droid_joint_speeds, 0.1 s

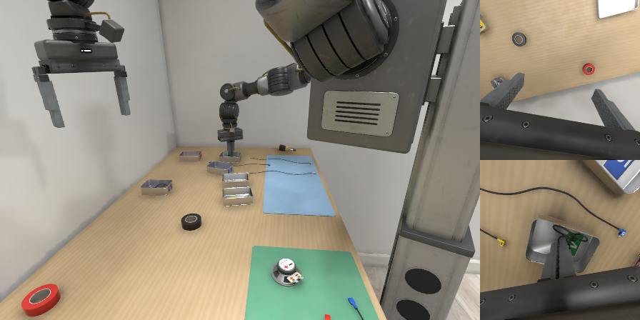R joints 72 11 -76 29 -79 -18 137, 654 -239 30, 1 0 -100, 54 84 0, 2. L joints -29 135 27 113 -64 31 142, 448 427 354, 0 0 -100, 0 100 0, 110. Torso joints 786. Base. Camera -38 641 433, 55 -75 -36, -81 -58 -3

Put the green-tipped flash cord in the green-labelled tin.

[0.02, -0.15, -0.08, -0.36, 0.05, 0.10, -0.18, 0.96, 0.00, -0.01, -0.01, -0.01, 0.00, 0.00, -0.01, 0.00, 0.000, 0.000, 0.000, 0.00]
